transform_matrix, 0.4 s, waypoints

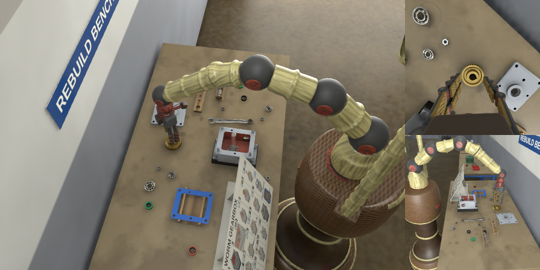R 749 204 85, 0 0 -100, 89 -45 0, 57. Base. Camera 112 830 1465, 32 -43 -85, -84 -55 -4
matrix: 0.455 0.891 0.003 0.749 0.891 -0.455 0.001 0.204 0.002 0.002 -1.000 0.085; gripper: 0.057
base: 0.000 0.000 0.000

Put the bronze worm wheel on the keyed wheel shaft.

matrix: 0.455 0.891 0.003 0.747 0.891 -0.455 0.001 0.199 0.002 0.002 -1.000 0.045; gripper: 0.049
